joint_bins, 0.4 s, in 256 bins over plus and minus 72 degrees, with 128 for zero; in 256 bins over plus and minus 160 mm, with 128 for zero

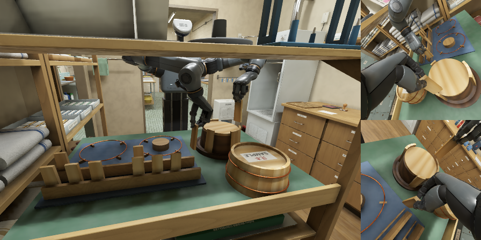R joints 93 43 -90 79 122 -65 -58, 605 -48 980, 6 -24 -97, -24 94 -25, 5, tips 18 27 126, 24 49 120, 6 48 118, -13 40 67. L joints 84 90 -77 119 119 -48 -25, 537 186 1073, 3 -3 -100, -43 90 -4, 6, tips 17 -34 123, 24 -55 125, 6 -57 124, -14 -42 56. Torso joints 666. Base. Camera 1245 -277 1227, -92 22 -32, 23 97 1

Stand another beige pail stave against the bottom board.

127 95 139 92 126 102 85 0 128 128 128 128 128 128 128 128 128 128 128 128 111 119 132 107 148 107 66 0 128 128 128 128 128 128 128 128 128 128 128 128 128 128 128 128
